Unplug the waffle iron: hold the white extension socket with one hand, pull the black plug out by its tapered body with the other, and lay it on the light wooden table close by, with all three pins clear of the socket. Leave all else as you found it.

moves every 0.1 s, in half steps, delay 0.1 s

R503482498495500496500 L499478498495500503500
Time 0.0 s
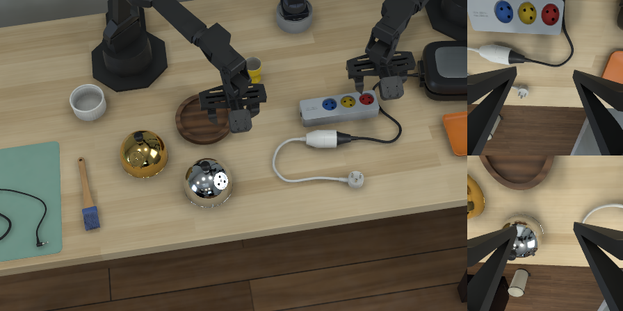C558 R481883509499600502599501513066 L567877522501600502599498512066

R511484498494496495500 L498482497496496505500
R526484499492488491500 L495486493497488507500
R546486500487478487500 L492494488500478510500
R569490506483466482500 L491504484503466512500
R585494507481460479500 L493512478505460514500
R589498507480456478500 L490514475505456514500
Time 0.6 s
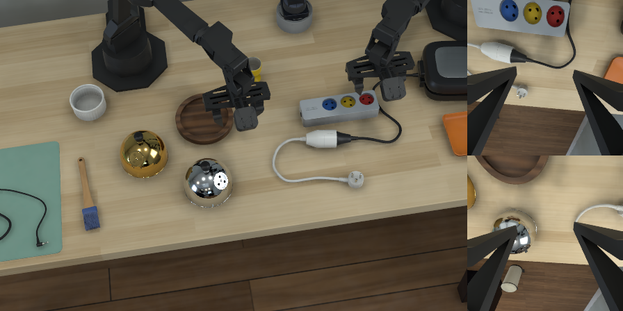C558 R486883509504600496597497524066 L566879522498600504597501523066

R587502506480456478500 L489514474506454515500
R584502506480456478500 L486514476507454514500
R579504506480458478500 L486514476506454515500
R578506507480458478500 L486512476506454515500
R575506507480458478500 L487510477506454515500
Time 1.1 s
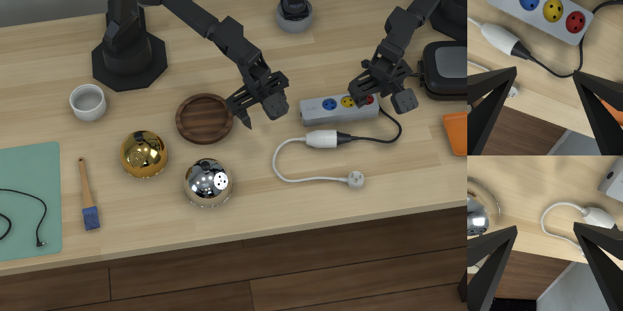C558 R502885510520597488585489552066 L563885518489599508585506552066

R572508506480456478500 L489516481507456514500
R569510506481456479500 L489518484507456514500
R568510507483456478500 L489518484507454514500
R568510507481458476500 L487516485507454514500
R565510506481458476500 L488516486507454514500
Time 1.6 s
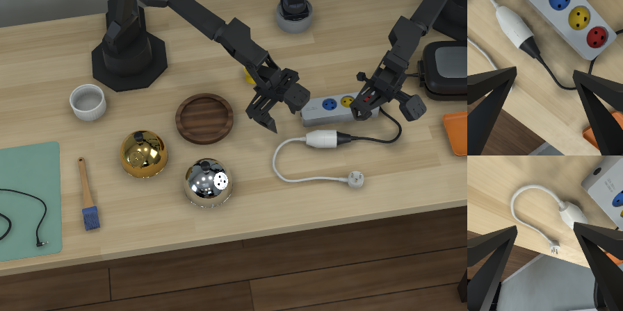C558 R515889510537592485563487576066 L561889515478597508565508576066

R562512506481458476500 L488516486507454514500
R559512508481458476500 L488516489507454514500
R556514508481460476500 L488512489507454514500
R553514507481460476500 L489510491507454514500
R551514507483460478500 L489506491506454513500
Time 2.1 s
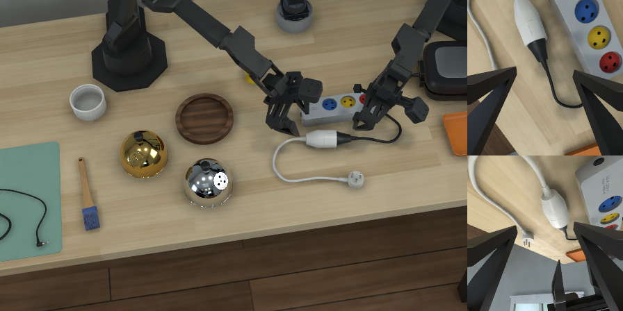C558 R525894511553584487536491593066 L558895514468595507538506592066

R547514504483460478500 L489502491506454513500
R540514502485464479500 L489498491505458514500
R532510497486470480500 L490492490503464515500
R522504493490478482500 L493486490501470512500
R515498490493486486500 L495478489500476510500
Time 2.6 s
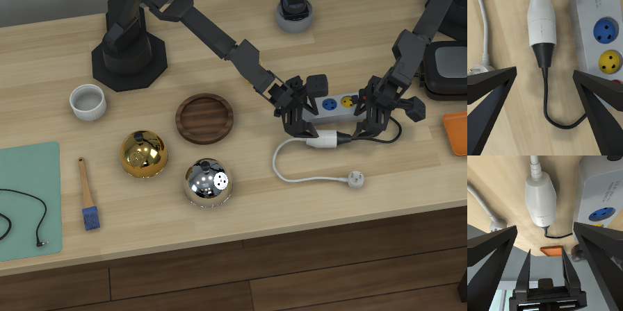C558 R533899514565576496508499600066 L556901513462592503511501599066

R509492489495492489500
hold
L500466493495494506500
hold
L500466493493496505491
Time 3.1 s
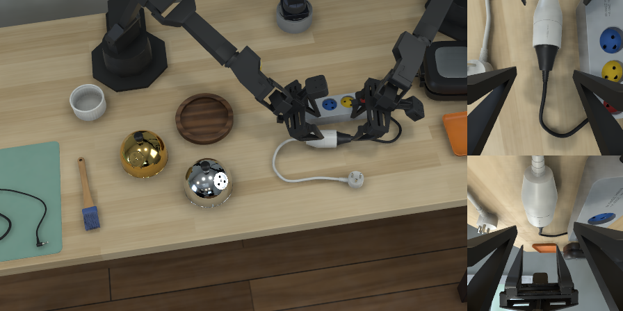C558 R535900514568573498502501600066 L555903513460592502503499600066

R508496490498504497500 L491474494
R518514488498506494496 L478492496493498500486
R528530488499508491500 L464512498493498497500
R535540491498510489500 L455532502494500495496
R538538496498508489500 L452536501494502495500
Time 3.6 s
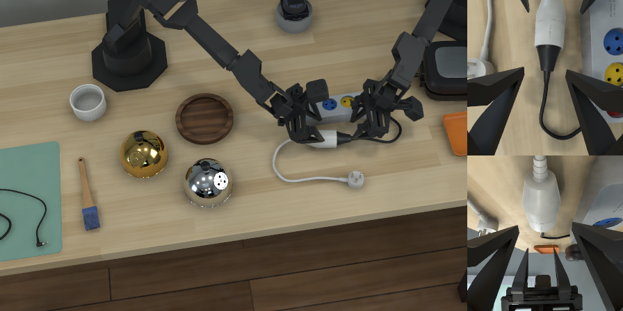C558 R536905512569572497505500600062 L554905513462592500501500600045

R534528501498506489500 L460524498495502496500
R528514502499504491500 L473508492494500499500
L482494491
R516492501499500496460
R513490505498498497460
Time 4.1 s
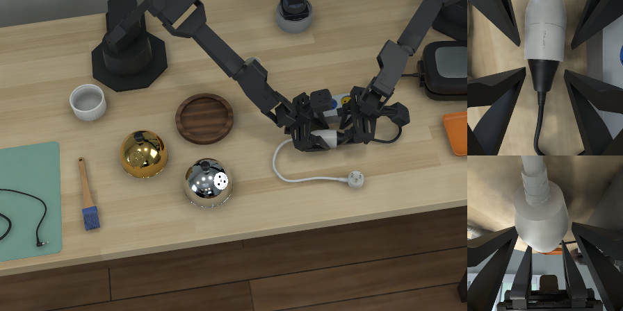C558 R539912511571570493509500600062 L549913514465594501502500600045

R513488505498498497460
R514480503497498495460
R513480501497498495460
R513480501497498495490
R511480502498498497490
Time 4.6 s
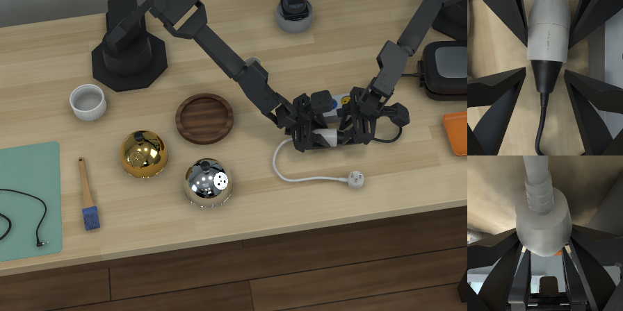C558 R540913512571570494509500600044 L549913513465594500502500600045

R511480502498500497490
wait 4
R514480503 L478482493495500503495
R516478506497498495500 L469484494493502505500
R518476509 L463482499
R522474511495496493500 L461478503493504507500
R523472513 L463474503
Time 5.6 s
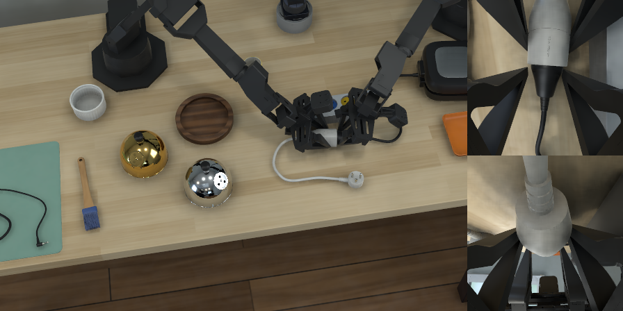C558 R540913512571570494509500600044 L548914513466594500502501600040

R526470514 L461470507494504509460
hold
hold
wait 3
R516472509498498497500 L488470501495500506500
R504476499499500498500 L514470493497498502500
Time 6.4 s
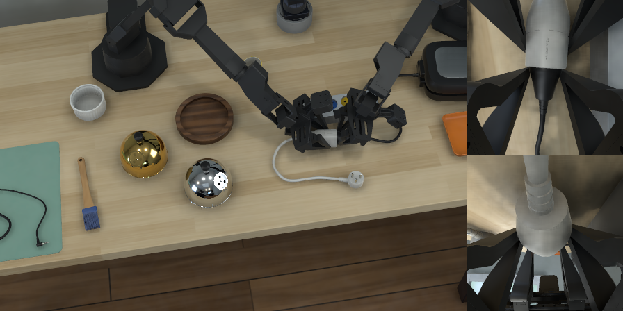C558 R539913511571570493509500600044 L548914513466594500502501600036

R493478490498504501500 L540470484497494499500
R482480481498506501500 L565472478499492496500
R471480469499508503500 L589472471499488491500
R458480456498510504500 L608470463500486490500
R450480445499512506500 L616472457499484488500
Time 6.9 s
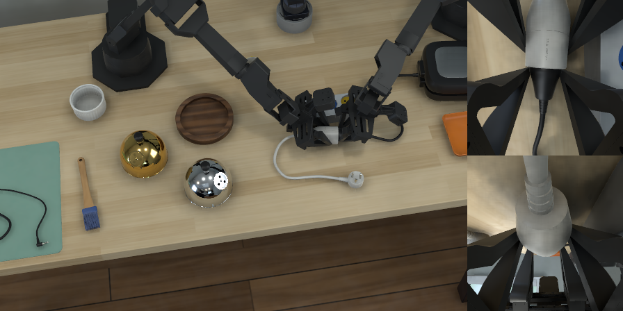C558 R541912514570571495509499600044 L549914516466594502503499600036

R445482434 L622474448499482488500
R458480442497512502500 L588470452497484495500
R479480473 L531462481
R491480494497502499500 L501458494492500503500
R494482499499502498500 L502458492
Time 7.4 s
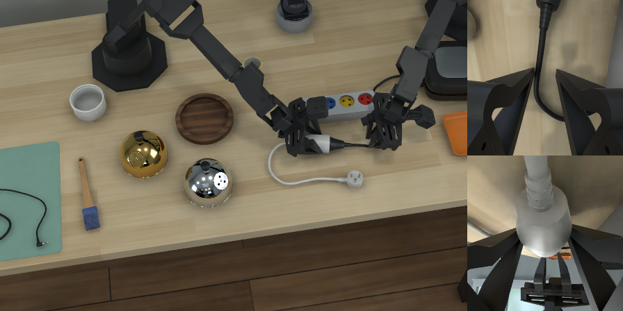C558 R535913508567574491514499599044 L566915510473596502494497600016

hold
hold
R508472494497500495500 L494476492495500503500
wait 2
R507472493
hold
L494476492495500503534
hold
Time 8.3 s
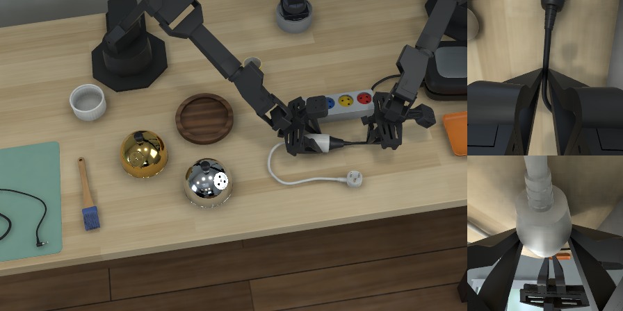C558 R534913508567574491514499599044 L566914510473596501494497600006

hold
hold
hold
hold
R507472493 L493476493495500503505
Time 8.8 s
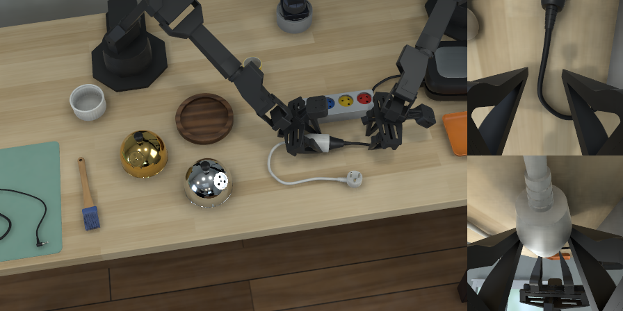C558 R534913508567574491514499599044 L566914510473596501494497600040

R516474499495498493500 L472474498493504507500
R525474505496496491500 L445472504491508511500
R534476511494494487500 L416472509490512514500
R542478515495494486500 L400474513489514515500
R541478513494494487500 L409478512490514514500
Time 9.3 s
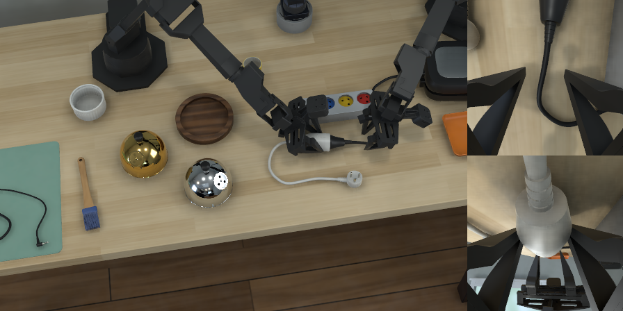C558 R536913509569572492511500599044 L560914511470595500497499600045

R534478511 L429478505491510511500
R527478508 L454478497491506508500
R521480505498498494500 L474478491493504507500
hold
R517480503 L487478492
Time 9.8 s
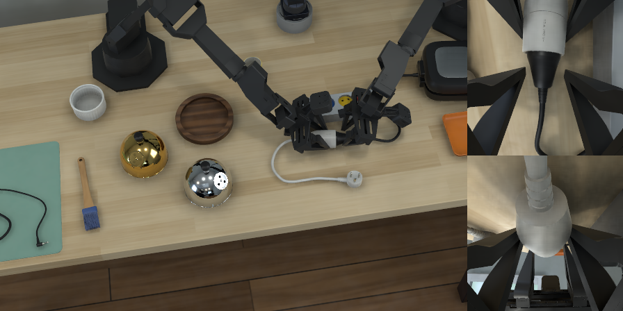C558 R539913511571570493510500599044 L550914513466594500503501600045

R517480503497498495500 L487478492493500505495
L477478491495502503500
R518478505 L466478492496502501500
R522476507495496493500 L459476497497502502500
R524472510 L458474502495504503500
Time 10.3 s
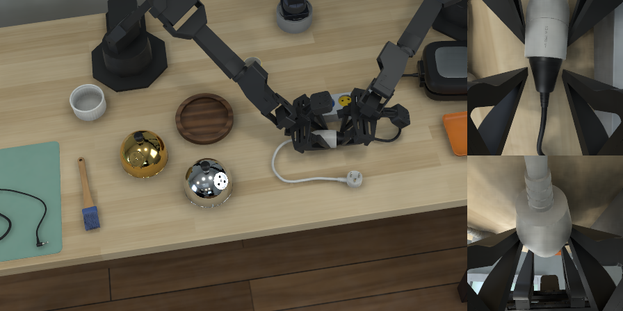C558 R539913511571570493510500599044 L549914513466594500503501600040

R526470509 L465474505
R527470511 L465472505495504506460
L464472508
R526468514497496492500
hold
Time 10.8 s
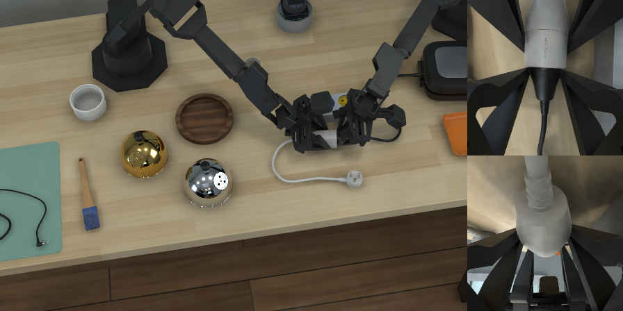C558 R539913510571570493510500600044 L548914513467594500503501600036

hold
R526468514
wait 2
R508472497498500497500 L505472494497498502500
R489472481500504500500 L546472483498494497500
R480474475499506503500 L570470479498490494500
R474474469499508503500 L588468473499488491500
R466474458497510502500 L596466463499486491500
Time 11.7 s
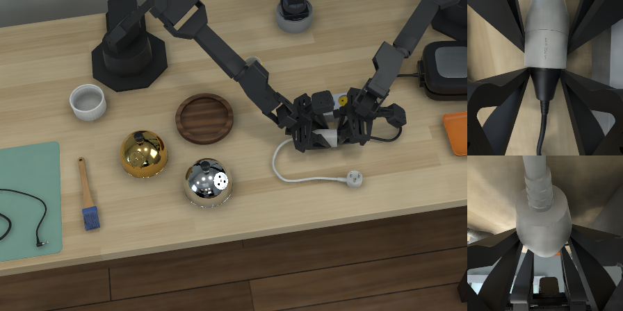C558 R540913513570571494509499600044 L548914515468595502504499600036

R459474448 L601466453
R455478441 L601470445496484491500
R453482438497512502500 L601476443
L602478440
hold
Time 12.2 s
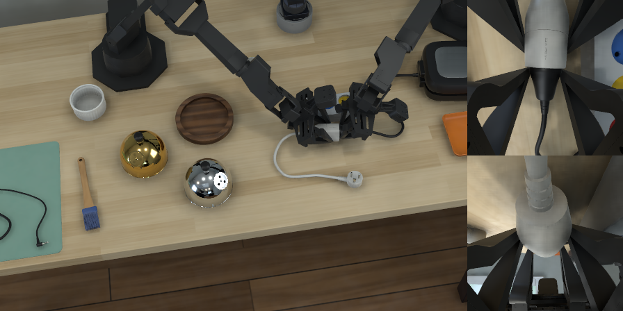C558 R541911515570571495509498600044 L549912517469595503504499600036

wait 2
R450486435 L604478436
L607476434496482491500
R449486436 L612476433
R450488437497512502500 L613476432
hold
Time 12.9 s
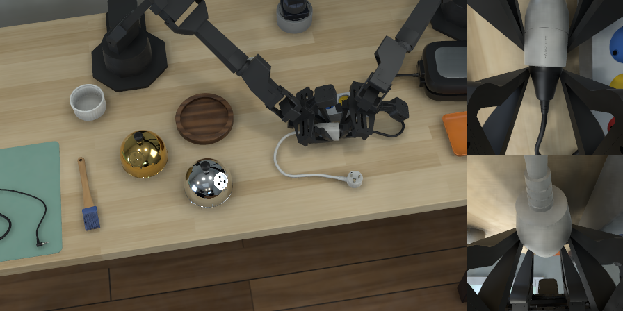C558 R541911515570571495509498600044 L550912517469595503504498600036

R449490436 L612478430495480489500
hold
hold
L616480428
R449490436 L616478428
L597472433
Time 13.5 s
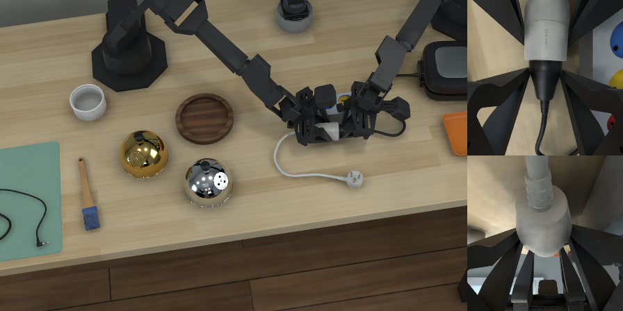C558 R538913513568573494510498599044 L556913515473596503502498600036

R484476472
R498476494496500498500
L486460500
R499476496
hold
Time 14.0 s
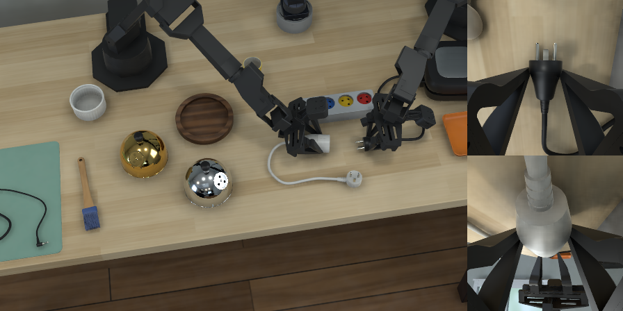C558 R535913508568573491514498599044 L566914509475597501495497600036

R504474499497498495500 L493464497491504508500
R517474510496494491500 L493472500490510514500
R527474518494492487500 L492480503488516518500
R531482520494492487500 L494486499488512518500
R529490517 L498490497490508514500
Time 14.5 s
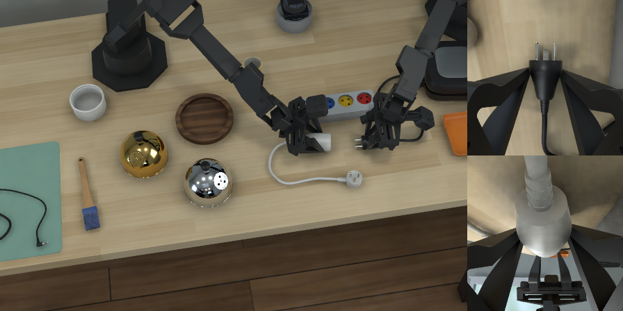C558 R537912509570571492511500599044 L565915510469595501502500600036

hold
L499490496
hold
hold
R508490504498498497517 L501490497496500501517
hold
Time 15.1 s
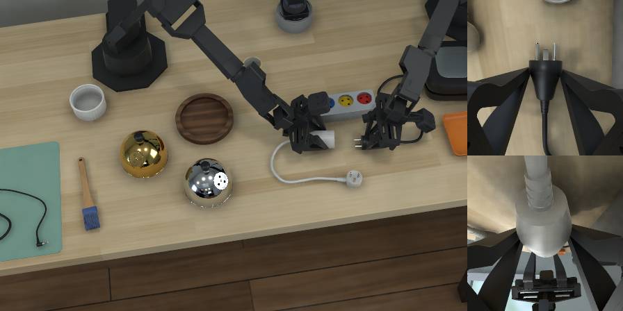C558 R538913510572569493510500600044 L565915510466594499503502600036

hold
R507488503
hold
hold
R504476502499500498505 L499472496497500502513
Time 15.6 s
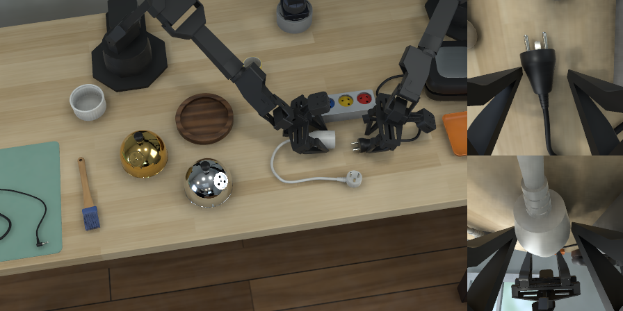C558 R538913510572569493510500600061 L565916510467594499503502600053

R497450502 L508448497
R486416505 L519414496
R469374504 L536376492
R457348501 L549352486
R451358495 L552358481
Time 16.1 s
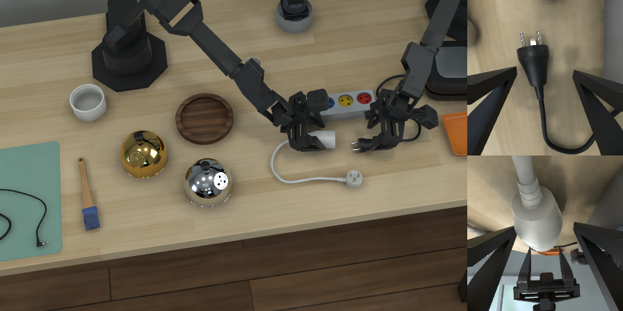C558 R535906512570571495509498600066 L568909512468595502504499600066

R454386490 L545380481
R469420490 L528412484
hold
hold
hold
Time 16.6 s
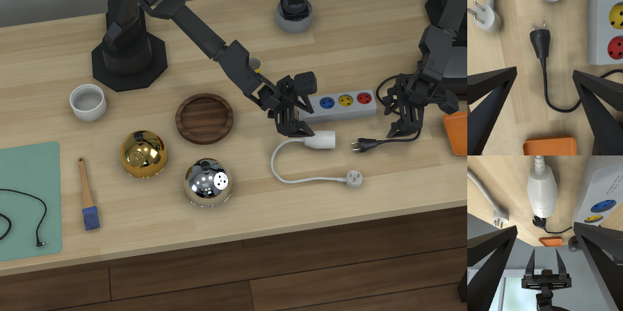C558 R529894512571571494509499600066 L575897511468595502503499600066

hold
R498462494495502493500
hold
hold
hold
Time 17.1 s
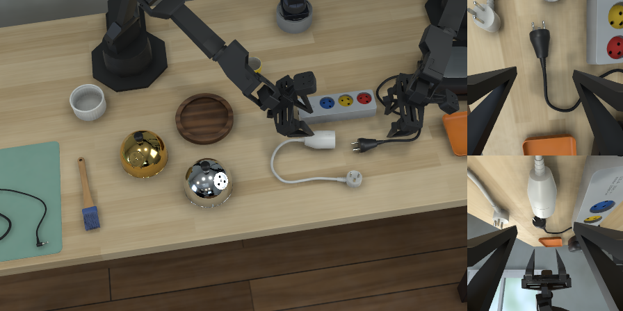C558 R529894512570571495509499600066 L575897511468595502503499600066

hold
hold
hold
hold
hold
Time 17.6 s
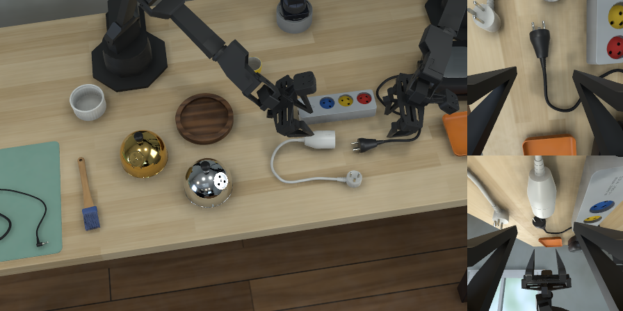C558 R529894512570571495509499600066 L575897511468595502503499600066

done
